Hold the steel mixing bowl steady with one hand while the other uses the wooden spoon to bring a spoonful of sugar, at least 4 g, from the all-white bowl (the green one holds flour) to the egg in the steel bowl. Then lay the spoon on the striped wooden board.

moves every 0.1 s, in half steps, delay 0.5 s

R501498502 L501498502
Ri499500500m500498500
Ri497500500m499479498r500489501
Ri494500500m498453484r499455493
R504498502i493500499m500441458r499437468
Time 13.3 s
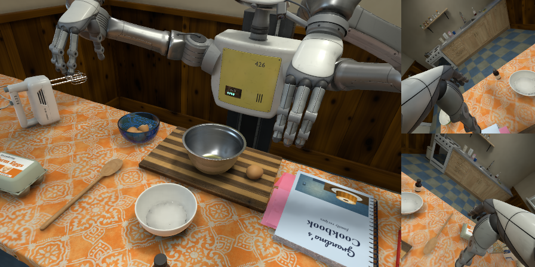C533 R432563419500600500458500409104t509490633i525612635m507613635r489613631e409558508 L545562355500600500542500591103t509510633i525388635m506387635r489387631e636550387

Rm501457454r500446443
Rm502481466r501474449
Rr501494475
Rm500499493r501499493
Rm500500495r501500497
hold
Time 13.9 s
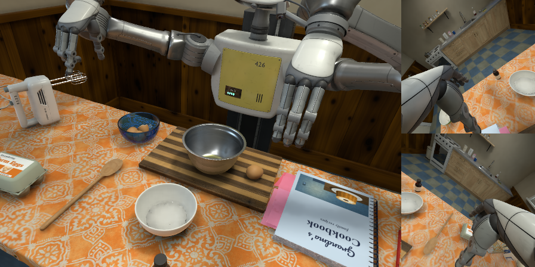C533 R432563419500600500458500409075t509490633i517612634m506551598r488549601e409558507 L545562355500600500542500591103t509510633i525388635m506387635r489387631e636550387

Rr500501498
R506500501500500497500
R511504502500498493500
R520508503498498487500e498506504
R527512502498498481500e496510508
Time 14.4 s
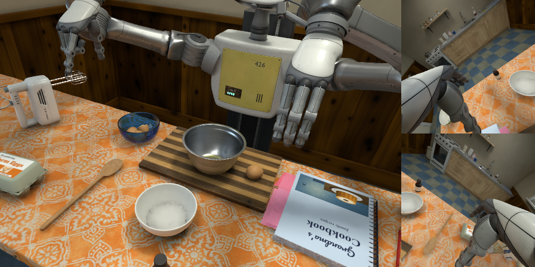C533 R432563419500600500459500409073t509490633i517612634m506547581r490543572e409558507 L545562355500600500542500591103t509510633i525388635m506387635r489387631e636550387

R532514503498496474500e498508507
R540514503499496468500e496514511
R545512504498498461500e495514514
R549510506498500454500e495516516
R553502508499502448500e493522518
